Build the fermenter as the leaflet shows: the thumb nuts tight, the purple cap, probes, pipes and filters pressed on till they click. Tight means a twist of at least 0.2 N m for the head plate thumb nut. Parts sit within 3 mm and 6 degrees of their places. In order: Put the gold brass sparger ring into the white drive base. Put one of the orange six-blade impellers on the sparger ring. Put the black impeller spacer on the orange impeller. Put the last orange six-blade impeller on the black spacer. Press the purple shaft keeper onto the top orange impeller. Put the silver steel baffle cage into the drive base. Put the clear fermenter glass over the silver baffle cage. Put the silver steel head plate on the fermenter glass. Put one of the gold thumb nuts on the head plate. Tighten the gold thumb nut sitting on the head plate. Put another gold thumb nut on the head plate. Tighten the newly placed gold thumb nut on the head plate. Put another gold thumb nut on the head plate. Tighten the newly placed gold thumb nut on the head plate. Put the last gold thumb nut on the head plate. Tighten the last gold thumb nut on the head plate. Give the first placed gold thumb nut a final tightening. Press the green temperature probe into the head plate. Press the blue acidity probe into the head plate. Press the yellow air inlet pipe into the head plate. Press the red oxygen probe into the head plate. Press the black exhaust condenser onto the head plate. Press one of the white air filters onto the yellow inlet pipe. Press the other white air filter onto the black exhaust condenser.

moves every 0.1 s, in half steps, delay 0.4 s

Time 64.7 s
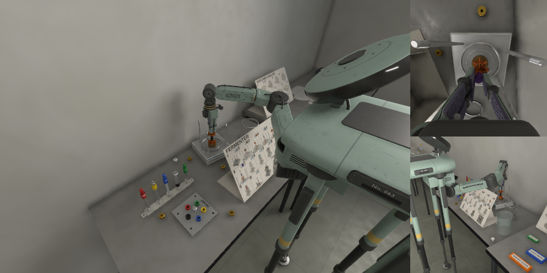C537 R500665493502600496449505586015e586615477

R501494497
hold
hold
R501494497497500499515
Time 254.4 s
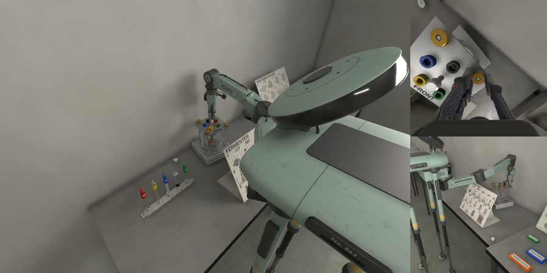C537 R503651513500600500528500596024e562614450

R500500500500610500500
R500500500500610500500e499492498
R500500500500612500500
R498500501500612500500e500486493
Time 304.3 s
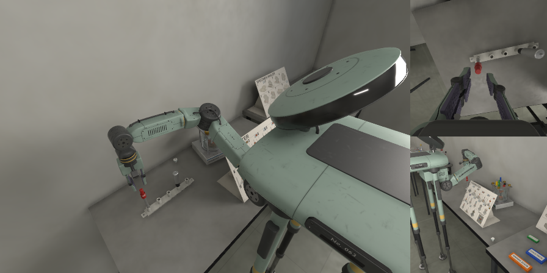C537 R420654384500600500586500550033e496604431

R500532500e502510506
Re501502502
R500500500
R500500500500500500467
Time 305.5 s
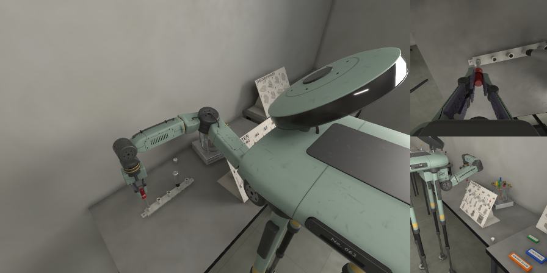C537 R419667384500600500586500550014e495610434

hold
hold
hold
R500462500
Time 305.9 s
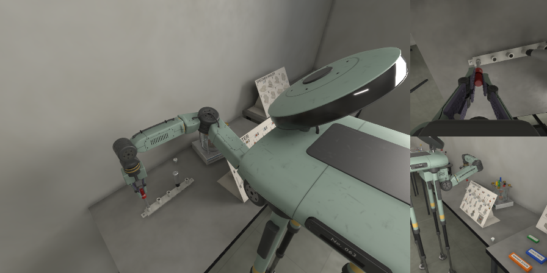C537 R419667384500600500586500550013e495610434

R501422504
R510406522e523458495
R521416546e538462506
R532428570e551472519
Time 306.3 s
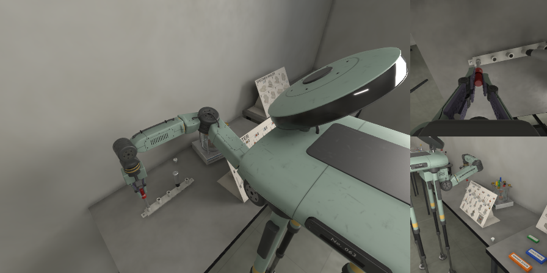C537 R420667384500600500586500550013e495610434

R538442583e557482525
R541454591e561490527
R540460593e560494525
R543464594e558494522
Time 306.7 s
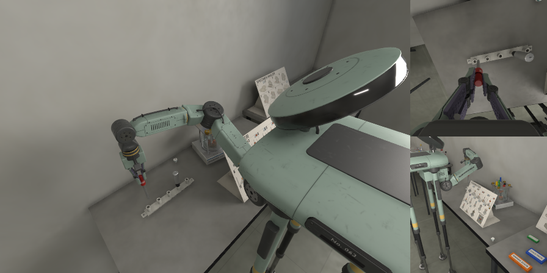C537 R422648391500600500586500550013e499603433

R544466593e556496520
R544466593e554496517
R547466593e552496514
R548464591e550496510
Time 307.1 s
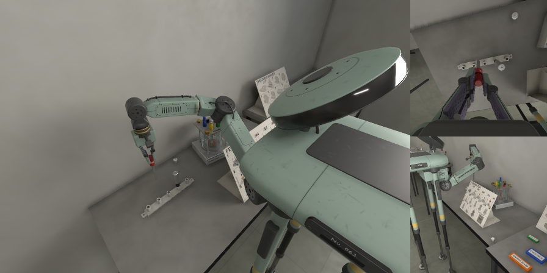C537 R431638411500600500586500550013e512600439

R548464591e546496508
R551464591e542496506
R551464588e538496504
R552462590503500501500e534494501
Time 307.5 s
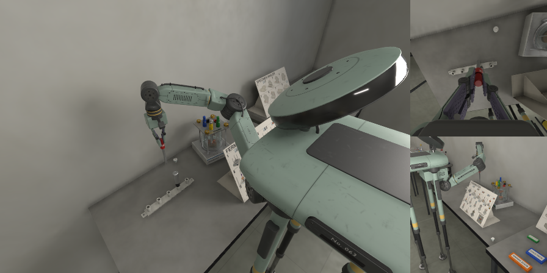C537 R441631430500600500586500550013e524600443

R554462589e531492499
R554464586e522486497
R554462586e522478490
R552464583e519470485
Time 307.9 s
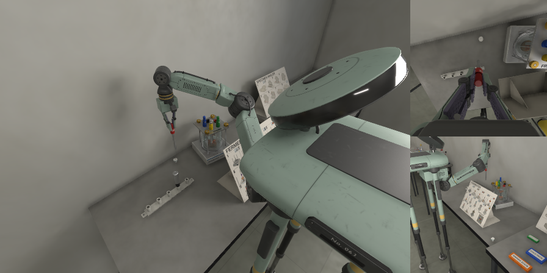C537 R452623450500600500586500550013e534599444

R554466582e515468483
R551470574506500501500e514476486
R548474566507500503500e518488491
R556476566509500503500e526492495
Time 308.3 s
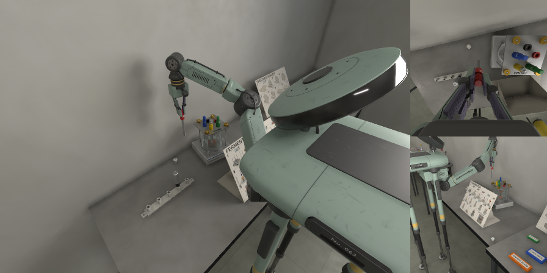C537 R464615469499600500586500550013e540596444

R570478574512500504500e534494497
R580484570509500503500e538500499
R586494561504500499500e538502499
R594508544498500497500e546506501
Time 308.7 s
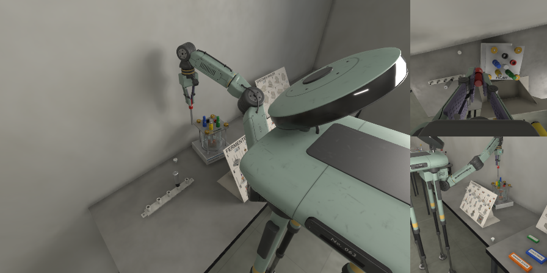C537 R475609484498600503586500551013e543592441

R594520527492500496500e551506497
R579524510489500495500e546502494
R551522497489500495500e532498491
R526514495
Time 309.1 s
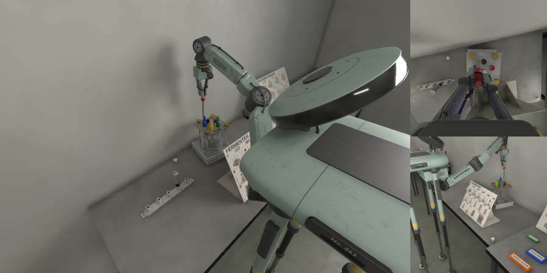C537 R492606498496600508586499551013e551591441

R508504497
hold
hold
R499508503
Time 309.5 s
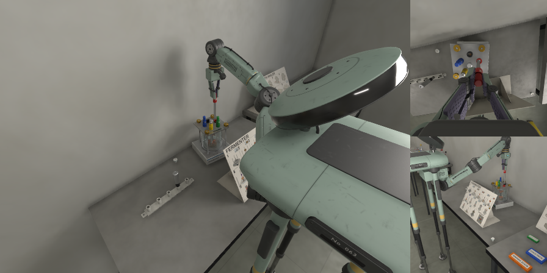C537 R507611500500600501586500551013e560592440

R499516503497500499500
R501524502
R500526500
R500518500
hold
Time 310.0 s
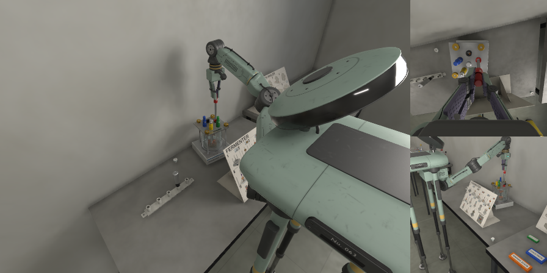C537 R508612500500600501586500551013e561592440

hold
hold
R500526500
R500554500e530520502
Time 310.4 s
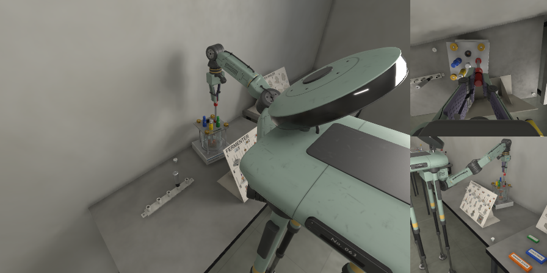C537 R508617500500600500586500551013e563595441

R501578502
R500584500
R500578500
R500562500e522524505
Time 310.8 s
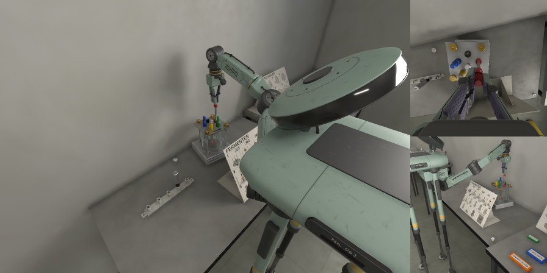C537 R507620500500600500586500551013e564596441

R500546500
R500536500
R500532500
R500534500
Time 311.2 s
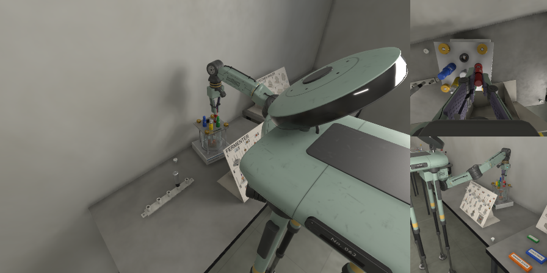C537 R508637500500600500586500551013e571603443

R500536500
hold
R501538502
hold
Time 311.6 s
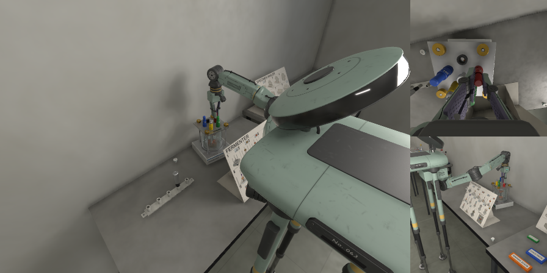C537 R508642500500600501586500551013e573606443

R501534502
R501516502
R500500500
R500496500
R500494500
hold
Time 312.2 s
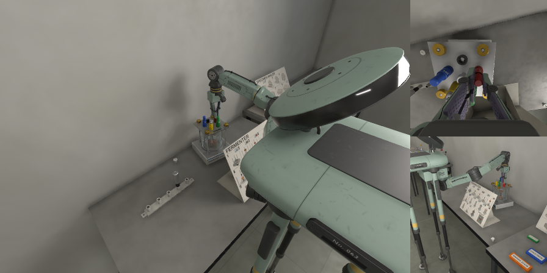C537 R508642500499600501586500551013e574606443

hold
R500494500500500500515
hold
hold
R500502500
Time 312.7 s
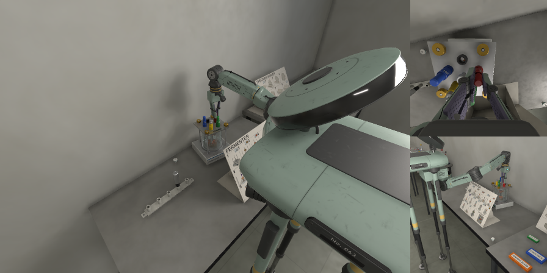C537 R508642500500600500586500551013e573606444

hold
hold
R500484500e497486495
R500456500e486474493
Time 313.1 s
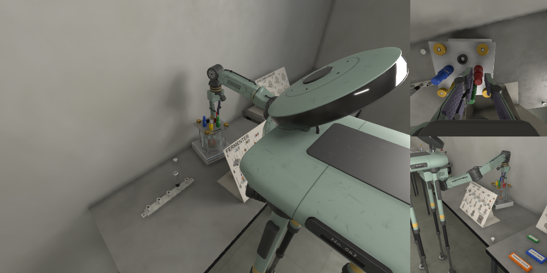C537 R508641500500600500586500551028e573606444

R490438485500500500514e482468490
R472436458e486466486
R456454433e493470486
R448484417e502482489
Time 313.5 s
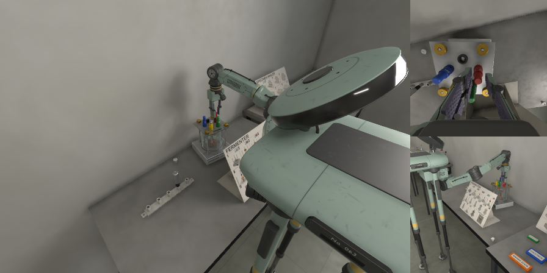C537 R508639500500600500586500551028e573605443

R444510412e506492494
R443524410e502496496
R443530413e497498499
R442534411e491514511
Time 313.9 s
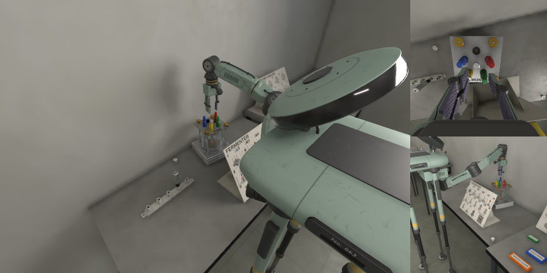C537 R501628490500600500586500551042e570598441

R443536413e483528521
R447538415
R444540415
R444540415
